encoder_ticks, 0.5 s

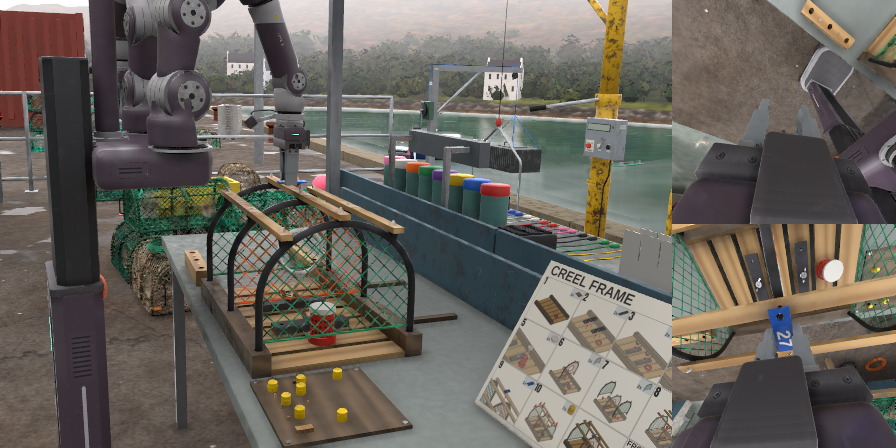R joints -14 3 33 120 -1 24 18, 323 -124 356, -1 -1 -100, -6 -100 1, 25. L joints 95 -9 25 115 0 48 -80, 37 470 469, 0 1 -100, 25 -97 0, 40. Torso joints 885. Base. Camera -242 -1592 591, 41 88 -21, 91 -42 2
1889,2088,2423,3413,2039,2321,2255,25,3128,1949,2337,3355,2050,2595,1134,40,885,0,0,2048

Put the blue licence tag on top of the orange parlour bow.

1886,2092,2433,3415,2032,2297,2265,0,3128,1949,2337,3355,2050,2595,1134,40,885,0,0,2048
